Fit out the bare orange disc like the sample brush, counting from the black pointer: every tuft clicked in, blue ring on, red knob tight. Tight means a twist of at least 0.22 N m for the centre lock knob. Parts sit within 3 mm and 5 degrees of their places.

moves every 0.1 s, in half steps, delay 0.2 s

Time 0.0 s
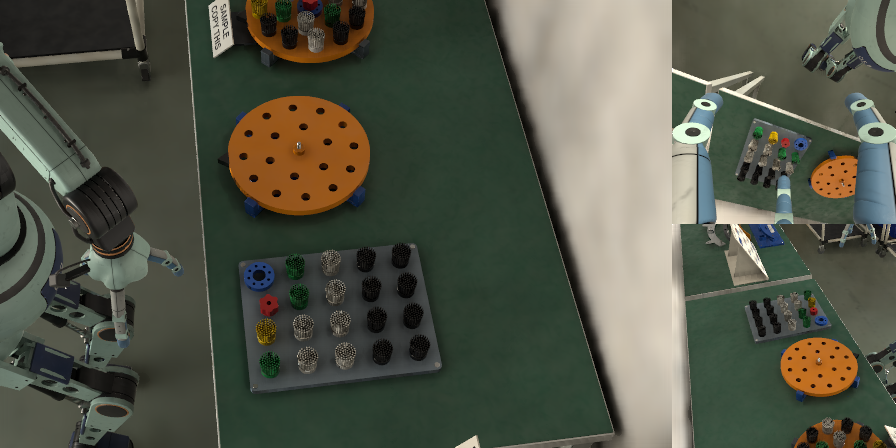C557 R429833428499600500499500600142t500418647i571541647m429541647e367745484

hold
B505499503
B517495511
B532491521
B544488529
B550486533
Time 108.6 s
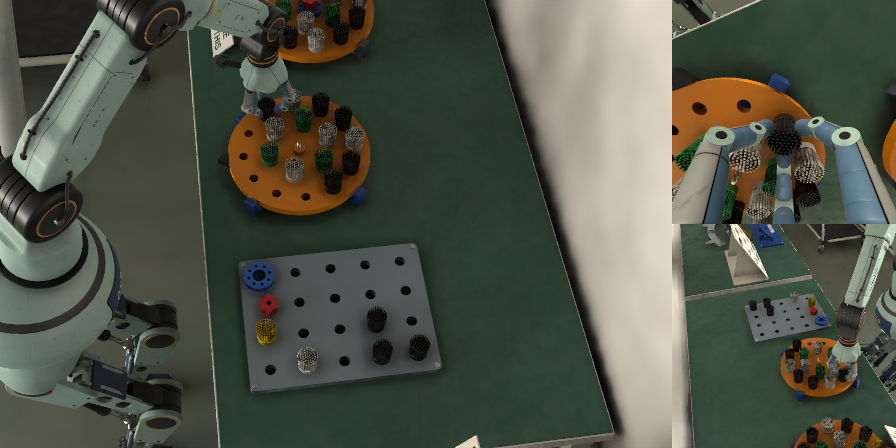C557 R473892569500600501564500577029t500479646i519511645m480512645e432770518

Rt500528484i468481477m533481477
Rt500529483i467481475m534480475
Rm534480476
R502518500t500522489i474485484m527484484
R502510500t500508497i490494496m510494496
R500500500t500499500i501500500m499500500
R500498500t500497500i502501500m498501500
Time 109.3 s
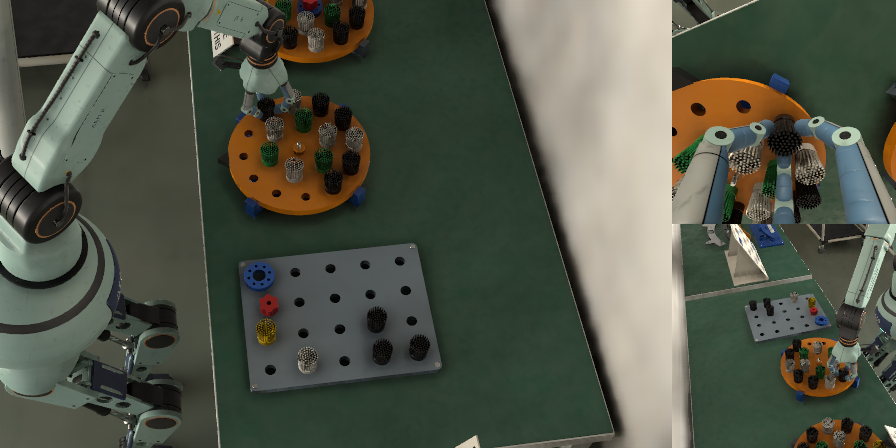C557 R473892569500600500564500577029t500479645i519511645m480512645e432770518

R500494500t500496500i503502500m497502500
R500470500t500491500i507505501m493504501
R503442494t500491501i508505501m492505501
R513436469t500494501i506503501m496503501
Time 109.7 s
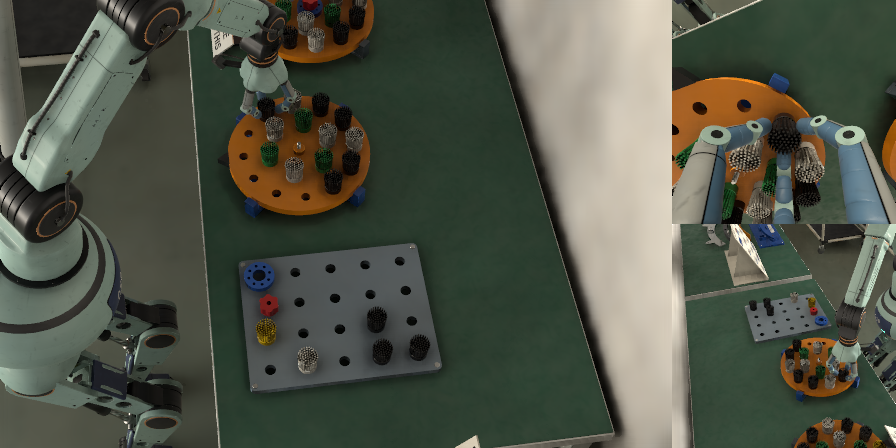C557 R473889569500600500564500577039t500473646i523513646m476514645e431769516

R528444443
R539468420
R544490406498498500500
R547500400
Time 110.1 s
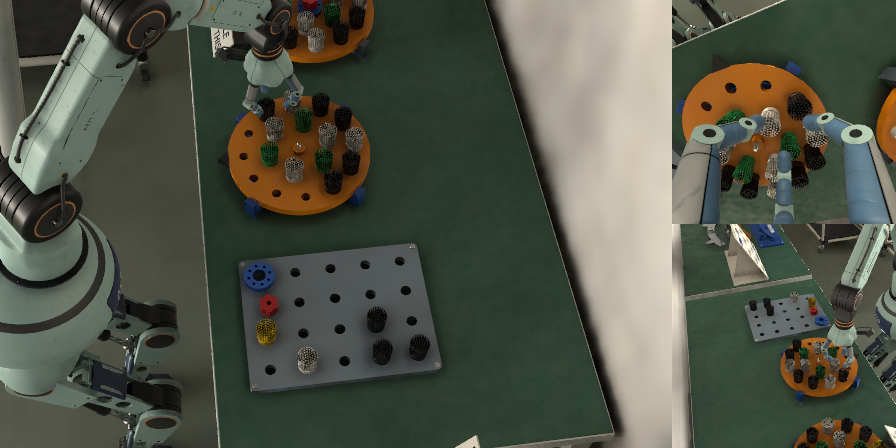C557 R478878558500600501564499577050t500467647i529516646m472517646e428762507

R549500401
R547500402
R547500400498498500500
R547500402
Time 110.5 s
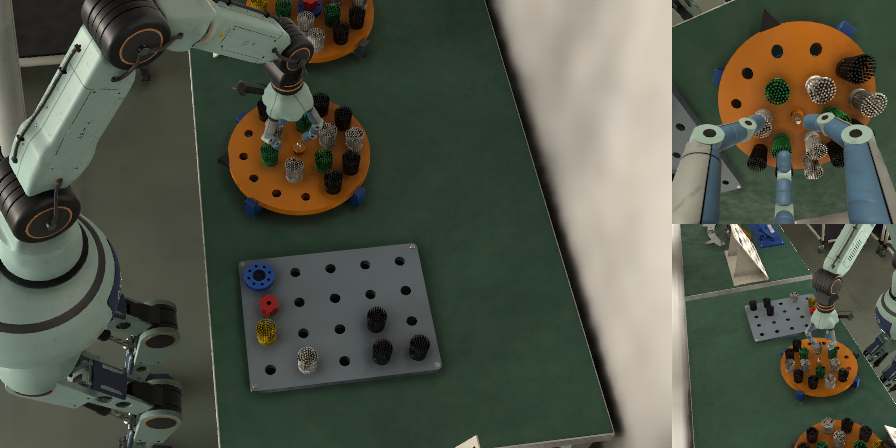C557 R489878536500600501563500578050t500467647i529516646m472517646e430761498

R547500402
R549500403
R549502401498498498500
R549500401
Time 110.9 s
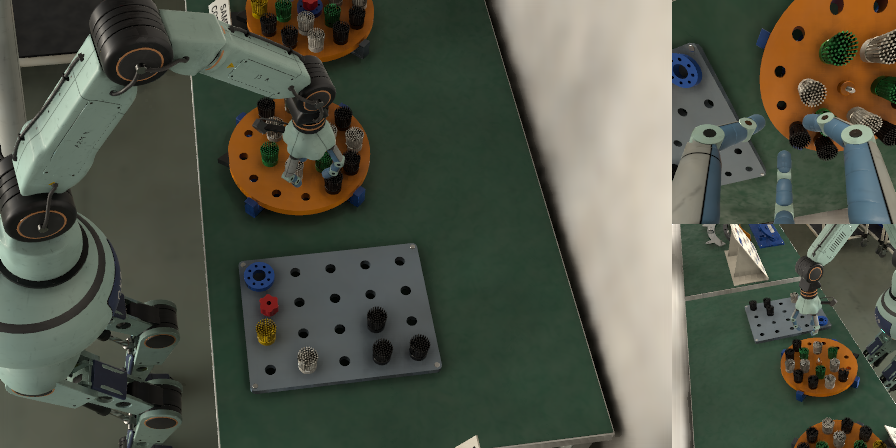C557 R499877514499600501562500578050t500467647i529516646m472517646e434761490

R547500402
R547500402
R549500403
R549500403498498500500
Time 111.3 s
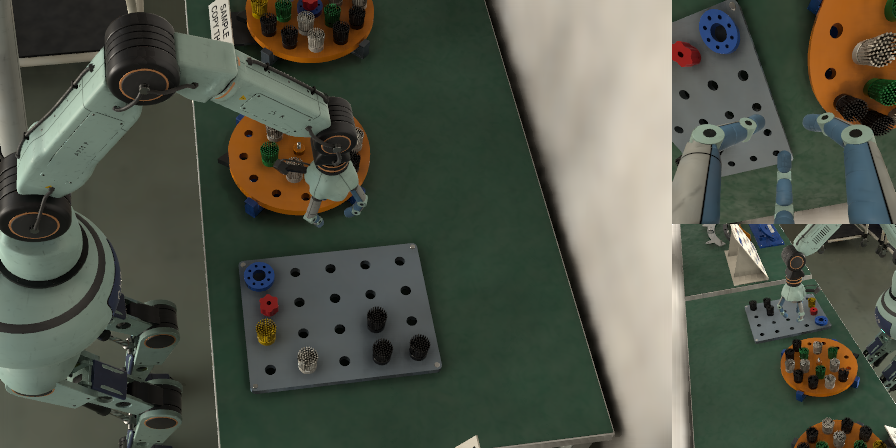C557 R510878492500600501562500579050t500467647i529516646m472517646e439763483

R547502402
R549500403
R549502403
R544520410498498498500
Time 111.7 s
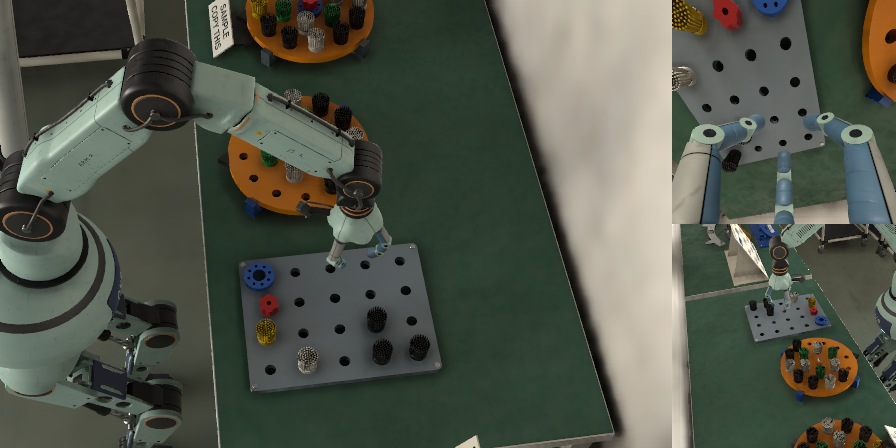C557 R520878470499600501561500579050t500467647i529516646m472517646e446769475

R538536424
R523546452
R510546481
R503528494
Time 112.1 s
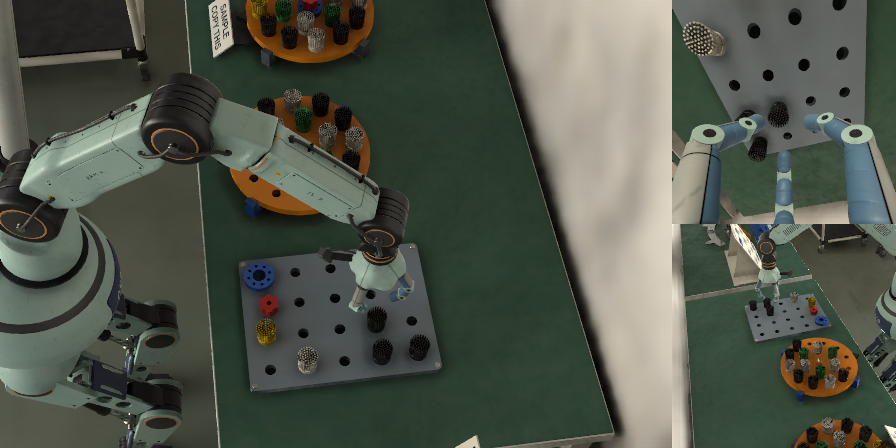C557 R528884454500600501560500580050t500467647i529516646m472517646e453777467

R500510500
hold
hold
hold
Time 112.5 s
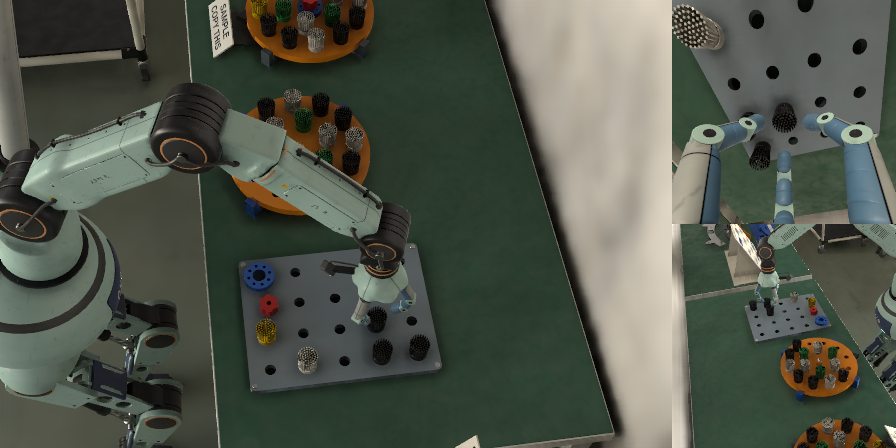C557 R528888453500600500560500580050t500467647i529516646m472517646e455779467

R500528500t500505500i496498500m504497500
R500554502
R502554502t500506500i496498500
R502540500t500505500i496498500m504498500
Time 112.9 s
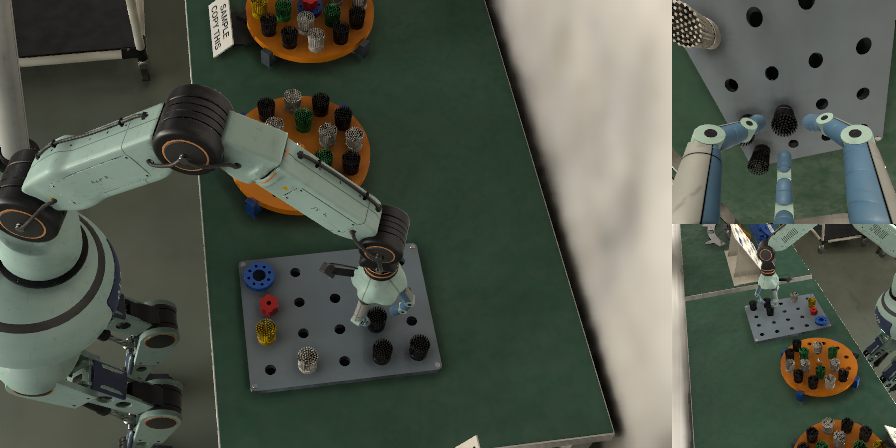C557 R528894453500600500560500580044t500471647i526515647m474515646e457781467

R500522500t500505500i496498500m504498500
Rt500505500i496498500m504498500
Rt500505500i496498500m504498500
Rt500501500i496498500m499500500
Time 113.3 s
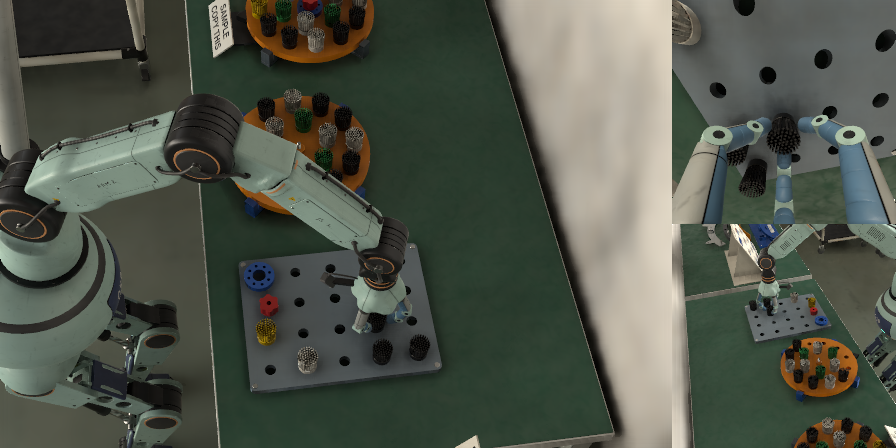C557 R529900453500600500560500580034t500476647i522513647m478513647e459784467

Ri496497500m499500500
R500496500t500507497i493496497m508495497
R500470500t500519491i481489489m522487488
R498440500t500525488i475485484m529483483
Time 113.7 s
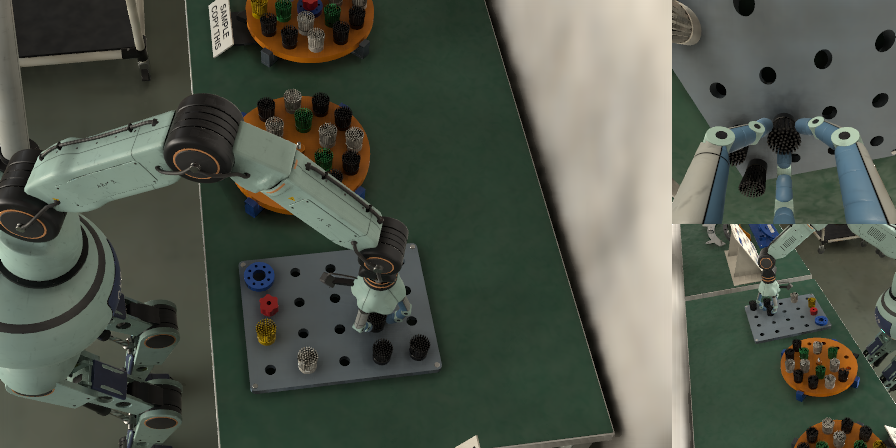C557 R529899453500600500560500580032t500477647i519511647m478513647e459784467

R496414504t500523488
R493406511500502500500t500522489
R478420538500506502500t500523488i474484483m528483482
R459444564500510502500t500526486i471483479m531481479
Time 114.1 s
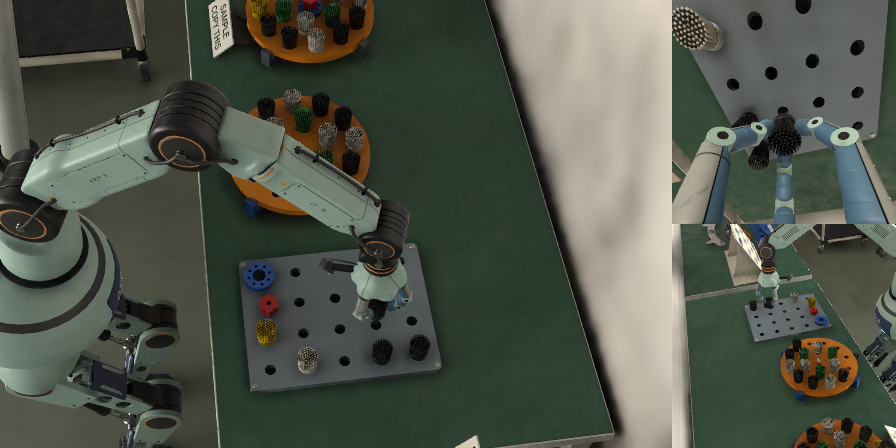C557 R528882454501600500561500580028t500480646i518511646m480513646e452775468

R447470583500512500500t500528484i468481476m534479476
R444492591502512500500t500530482i467480474m535478473
R444500593502512502500m535478474
R442500592502512502500
